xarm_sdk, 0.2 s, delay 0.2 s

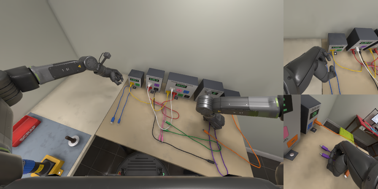R 333 -410 797, 11 -8 -99, -38 -92 3, 0, tips 18 37 106, 20 52 108, 7 43 71, -10 40 62, -22 40 57. L 545 128 912, -35 -57 -74, -93 13 34, 9, tips 18 -30 107, 18 -64 108, 7 -44 75, -10 -40 66, -21 -39 59. Base. Head 0 50. Camera 86 0 1384, 61 0 -79, 0 -100 0
right.set_servo_cartesian([332.9, -410.5, 796.9, 178.1, -7.8, -22.2])
right.set_gripper_position(0)
right.move_thumb(17.7, 36.7, 106.1)
right.move_index(19.5, 52.1, 107.9)
right.move_middle(6.6, 43.3, 70.6)
right.move_ring(-9.9, 40.3, 62.3)
right.move_little(-21.7, 39.6, 56.6)
left.set_servo_cartesian([545.3, 127.9, 912.2, 155.5, -35.3, -83.1])
left.set_gripper_position(78)
left.move_thumb(17.6, -29.9, 106.7)
left.move_index(17.6, -63.7, 107.7)
left.move_middle(6.7, -43.6, 74.5)
left.move_ring(-9.7, -40.2, 65.8)
left.move_little(-21.4, -38.8, 59.4)
base.move(0.0, 0.0, 0.0)
head.move(0.1, 50.0)

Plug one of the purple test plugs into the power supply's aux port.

right.set_servo_cartesian([333.5, -410.6, 810.1, 178.1, -7.8, -22.1])
right.move_thumb(18.3, 40.6, 104.3)
right.move_index(20.0, 48.2, 105.7)
right.move_middle(6.6, 43.3, 71.1)
right.move_ring(-10.0, 40.4, 61.9)
right.move_little(-21.2, 39.6, 57.1)
left.set_servo_cartesian([545.4, 127.8, 912.1, 155.5, -35.4, -83.1])
left.set_gripper_position(80)
left.move_thumb(17.6, -29.8, 106.8)
left.move_index(17.9, -63.5, 108.2)
left.move_middle(6.6, -43.7, 74.7)
left.move_ring(-9.7, -40.1, 65.8)
left.move_little(-20.8, -39.5, 58.7)
base.move(0.2, 0.0, 0.0)
